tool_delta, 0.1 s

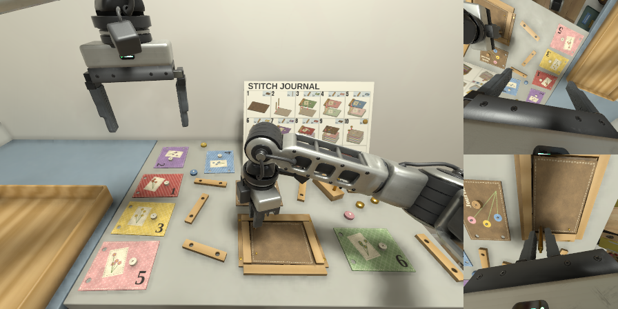R 57 400 303, 0 100 0, 26 0 -97, 18. L -144 156 319, 0 100 0, -99 0 -17, 110. Base. Head -10 36. Camera 452, 0 58 81, 100 0 0

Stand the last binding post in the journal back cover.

R500500483 B500500500
